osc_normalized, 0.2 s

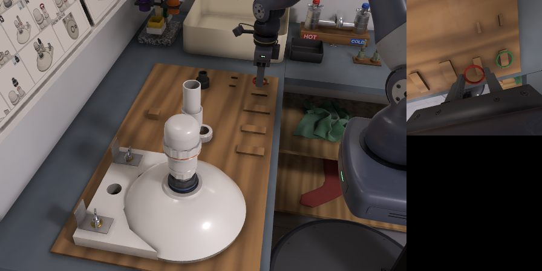R 402 -283 835, 0 0 -100, 2 -100 0, 44. Base. Camera 369 777 1494, 14 -75 -65, -98 -21 2

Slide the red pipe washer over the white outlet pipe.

[0.053, 0.184, 0.215, 0.000, 0.000, 0.000, 0.28, 0.000, 0.000, 0.000]
